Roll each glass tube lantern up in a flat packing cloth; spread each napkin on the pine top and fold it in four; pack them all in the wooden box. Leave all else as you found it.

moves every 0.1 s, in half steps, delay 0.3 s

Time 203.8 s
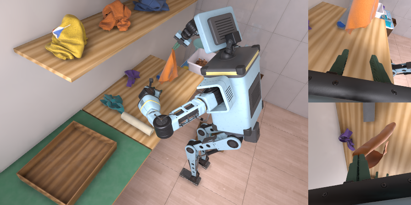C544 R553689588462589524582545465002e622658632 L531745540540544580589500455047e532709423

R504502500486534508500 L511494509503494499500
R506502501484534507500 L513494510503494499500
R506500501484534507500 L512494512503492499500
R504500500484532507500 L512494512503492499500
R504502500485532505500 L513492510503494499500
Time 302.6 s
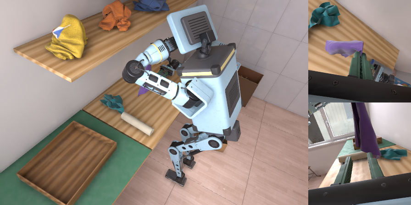C544 R533743575443495418418500557034e639763607 L516692549457580542528467590002e488660469

hold
hold
hold
hold
hold
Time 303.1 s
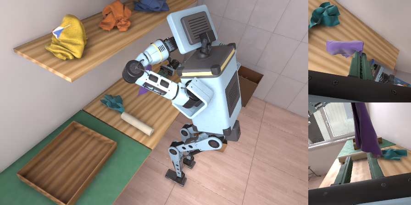C544 R533743575443495418418500557034e639763607 L516692549457580542528467590002e488660469

hold
R498500496500502500497
R496498491
R493498484499502502500
R489498479499502502496
R486498473497504501500
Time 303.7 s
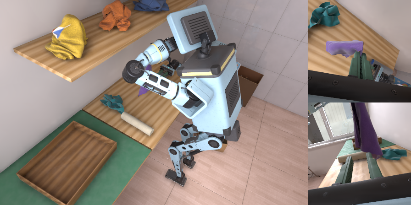C544 R533742575442495418418500558031e639764607 L516692549457580542528467590002e488660469

R485498470497504501497
R485498467499504502500
R484496469499506502500
R486496473
R490498478497504501500
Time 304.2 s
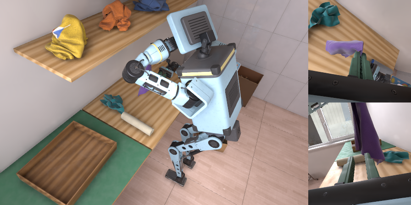C544 R529742568440493420420500560024e637765604 L516692549457580542528467590002e488660469

R491500483
R496500488500502500497
hold
R498500499
hold
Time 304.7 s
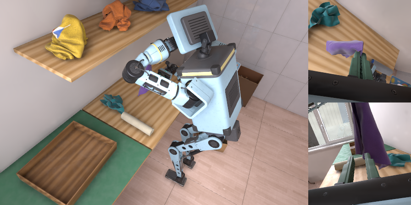C544 R526741562438491422422500563023e635767600 L516692549457580542528467590002e488660469

R500500500
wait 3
R499500497
R496500495e495502490
R492498490
R488500486
R485500482
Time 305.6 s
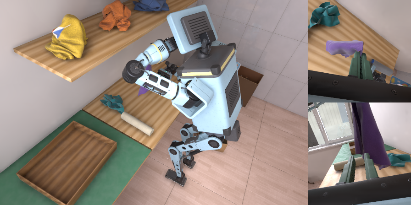C544 R526741561437492422422500563021e635767600 L516692549457580542528467590002e488660469

R485498479
R485498479
R485500479
R484498481
R484498481
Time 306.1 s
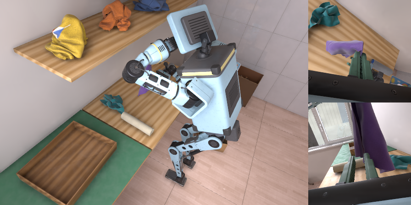C544 R522741557437491422422500563021e631768597 L516692549457580542528467590002e488660469

R485498482
R489500484
R491500488
R494500494
R497500498
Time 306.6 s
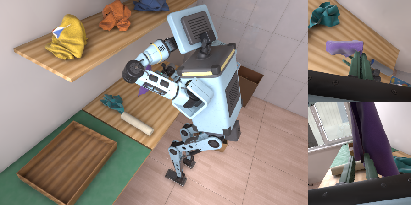C544 R518741551437492422422500563021e626768595 L516692549457580542528467590002e488660469

hold
hold
hold
hold
hold
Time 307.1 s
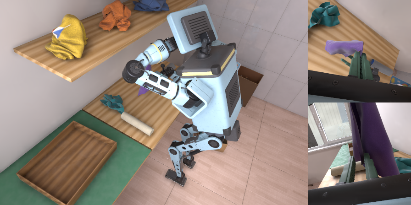C544 R517741550437492422422500563021e625768595 L516692549457580542528467590002e488660469

hold
R500500500500500500493
R499500502
R496500502500500500489
R496500502
R496500502500500500497
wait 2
R500500500
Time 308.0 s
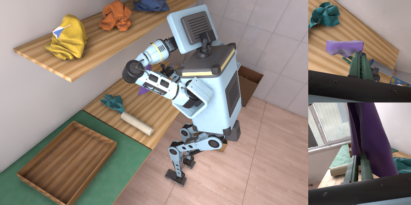C544 R516741550437492422422500563002e625768595 L516692549457580542528467590002e488660469

hold
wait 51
R501498505503500499500 L500500500501498498500
R505496515505498496500 L500500500505496496500
R511492525512498491500 L497502501510492492500
R516490531517496487500 L496504502514488488500
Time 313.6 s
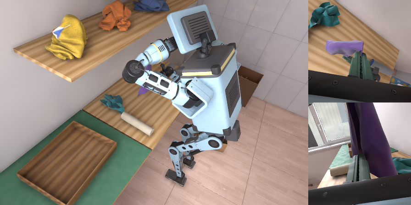C544 R516741551437492422422500563002e624768595 L516692549457580542528467590002e488660469

R518488539521496485500 L496504502519484484500
R522488546522496483500 L495506504522484483500
R524486549525494482500 L493506503522484483500
R523486551526494480500e490458564 L493506503523482481500
R517486550526496483500 L491506507523484481500
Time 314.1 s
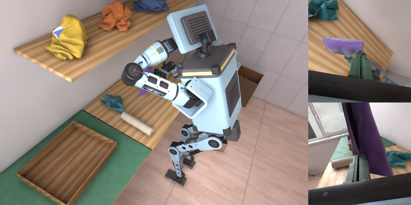C544 R519738558439507421421500561002e625764607 L516693549461579547516456588002e487663466

R513486548529498487500 L489510507520486482500
R509486547531498491500 L484514511519488481500
R504488547533498492500 L480516514519488481500
R501488545532500494500 L476518516519490481500
R498488546534500495500 L476520516516492481500e497532475
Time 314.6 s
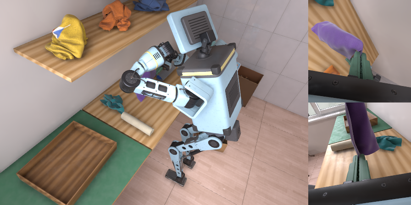C544 R525735571445535424419498558002e622752624 L513694551467575557494438578002e485671460

R498486546534500495500 L478520517516492481500
R497486547534500495500 L478518517518492483500
R496488546533500496500 L475518518518492483500
R493488547534502497500 L473522519517492480500
R486490547535504496500 L469526524513494478500
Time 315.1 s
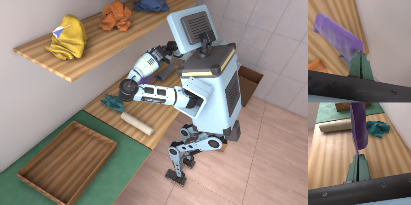C544 R525731584448560439418485555002e616740635 L508699555475571566475429566002e483680454

R477490549534506495500 L465530528512494477500
R467492550533508496500 L457536533510494476500
R462492552532510498500 L453540535507494476500e501532503
R456492553532512498500 L452542537507496476500e502530508
R454492554533512499500 L451544538508496475500e502534513
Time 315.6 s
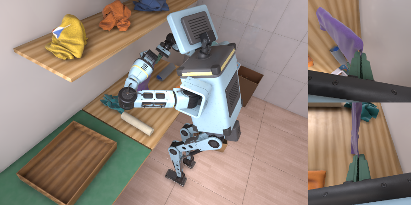C544 R521728598450579465419471550002e607727641 L499706562485565574455429554002e484693451

R455494552532512501500 L450544540507496474500e501534517
R457494551531512500500 L451544538507496474500e503532523
R461490546529510499500 L456536534507496476500
R466494540524508498500 L463532527505496480500
R476496528519506500500 L474524520504496486500
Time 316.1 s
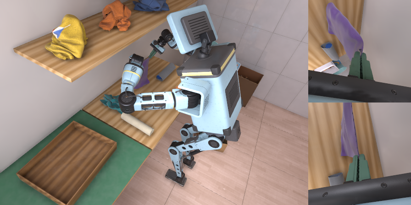C544 R510726613449586495423457548002e598718641 L485718573497563578437439548002e484702455

R486496520512504500500 L485514514502498492500
R495498509506502501500 L492506505
R498498503502502501500
R500500500
hold
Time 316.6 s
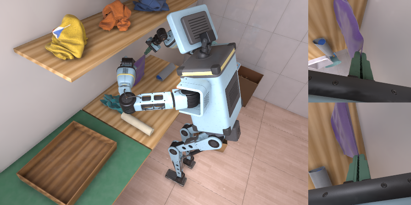C544 R503724621451586512425451544002e593714640 L478724579504560580428447544002e485706459

hold
hold
hold
L500500500
hold
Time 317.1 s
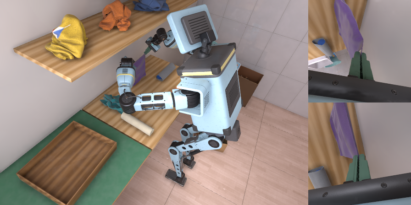C544 R503724621450586513426450545002e593714640 L478724579504560580427447544002e485706459

hold
hold
hold
hold
hold
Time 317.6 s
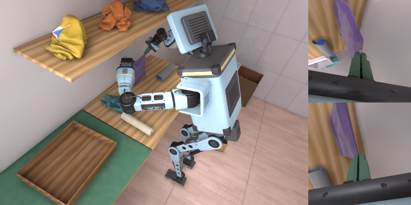C544 R503724621450586513426450545002e593714640 L478724579504560580427447544002e485706459

hold
hold
hold
hold
L500500500501500498500
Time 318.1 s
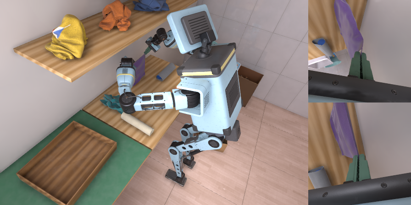C544 R503724621450586513426450545002e593714640 L478724579504560580427447544002e485706459

R500498500 L500498500503502495500
R500496500 L499498502507506492500
R499496502 L497496501510508492500
R497496501 L499496502513508489500
R497494501499500497500 L499494502515510486500
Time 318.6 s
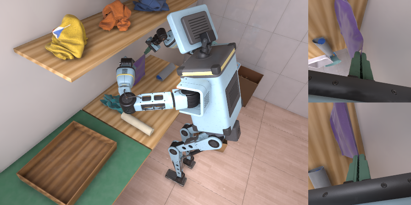C544 R503724621450586513426450545002e593714640 L478724579506559581427448544002e485707459

R500494500 L499496502516512484500
R499494502 L499494502516512484500
R497494501498500499500 L499494502516512484500
R497492501 L499492502518512485500
R497492501 L500494500518512485500
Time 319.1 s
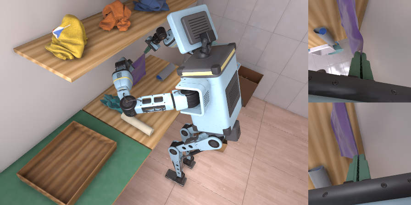C544 R502723621451586513425451545002e592713639 L477723579519547586425450544002e486713459

R499494502498500499500 L500494500516512484500
R499494502 L497494501513510487500
L499496502511508490500
R500498500501500498500 L500498500509506493500
R500498500 L500500500506504494500
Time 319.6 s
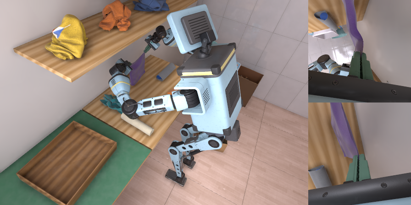C544 R502721622452587512425452545002e591712639 L477721579535530589423454545002e489721462

L500498500
hold
hold
hold
hold
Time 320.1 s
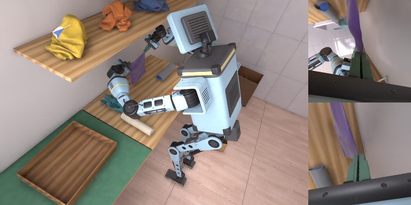C544 R502720622453587512424453545002e590711639 L477720580541521589423456546002e491724464

hold
hold
hold
hold
hold
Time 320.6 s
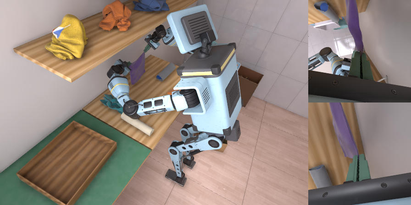C544 R502720622453587512424453545002e590711639 L477720580541521589423456546002e491724464

hold
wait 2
R504506498 L504506498
R508516495 L508516495499500502500
R514528492 L513528489497498501500
R521536492 L520536486497498501500e505510473
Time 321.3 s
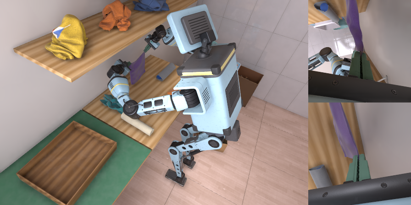C544 R502720622453587512424453545002e590711639 L477720580541521589423456546002e491724464

R530548485 L527546481496498502500e506514466
R535552481 L532552477495498501500
R539556477499500497500 L539556474495498501500
R542554476 L542554474493498503500
R543556475 L544556473492498502500
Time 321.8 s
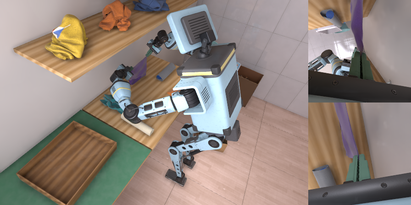C544 R507730619453587512424453545002e595717640 L482730576539525589423456546002e492727458

R544554473499502497500 L544554473493498500500
R546554474500502496500 L546554474493498500500
R546554474 L546556474493498503500
R546556474501500498500 L544554473493496503500
R544554473500500496500 L544554473493496500500
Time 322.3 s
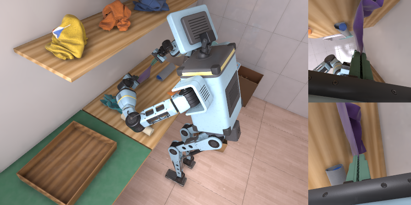C544 R519745612455588512424455546002e605726640 L493745569536531588422458547002e496732448

R544554473e534518497 L544552473491498499500e511500469
R543552475500502496500e534516497 L544550473490498501500e508496472
R542550476500502496500e531518495 L543548475488496500500e506494475
R542548476499502495500e527520493 L543546475487496499500
R543550475499500495500e528520491 L542544474487496499500
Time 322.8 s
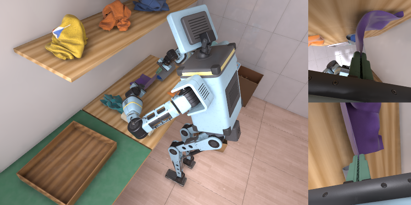C544 R531760605457589513423456546002e615732639 L505760562533537587422460547002e501735438

R540548475500500493500e526518492 L542542474487496499500
R540546475500502493500e522516490 L540540475484496500500
R539542477500502493500e522516490 L539538477484496500500
R538538479501502494500e520516491 L537534478485496498500
R536532479501502494500 L534528478485496498500
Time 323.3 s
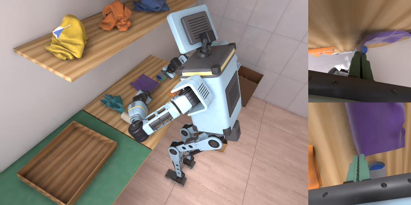C544 R542773598462592513421461547002e622737637 L517772555530547583419466548002e502734433

R530526481501502494500 L530522481487496499500
R525520485500500496500 L525516485489498498500
R518514490499500497500 L518510490492498498500
R510508495 L511508493494498499500
R505504496501500498500 L505506496496500500500
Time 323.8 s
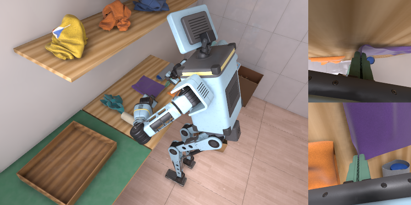C544 R552782592468593514420465548002e627741635 L526779549528557577417473549002e505736430

hold
hold
hold
R500500500500500500504 L500500500500500500510
L500500500500500500504
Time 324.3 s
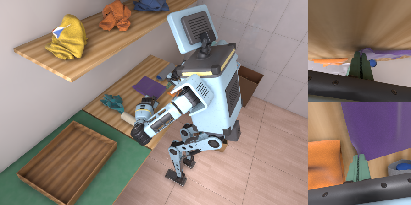C544 R554783591469594515419466548002e628743634 L528781548528560575417476550002e506737430

R502498501500500500507 L501500498500500500504
R503498499
R504496498500500500510 L502498497500500500515
R504496498 L500498496
R505492499498500499508 L500498493500500500507
R505488499 L499492490499500502500
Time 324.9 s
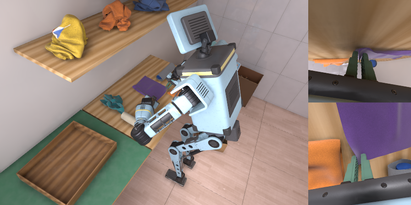C544 R554783591469594515419466548008e628742634 L528781548528560575417476550010e506737430

R504480498494500499505 L495484485496498502505
R504470498489498498500 L492474479493498503500
R503474499490498497500 L492478479493498503500
R502486501 L497488489
hold
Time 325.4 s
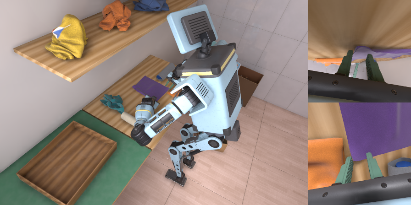C544 R555780590469594512419467549031e629742635 L528779545527561575417476550031e506735428

hold
hold
R499484502494498499500 L492486490497502505503
R499470506488496497503e500476519 L485472482494506510500
R495468509488498497500e499474521 L485470486492512514500
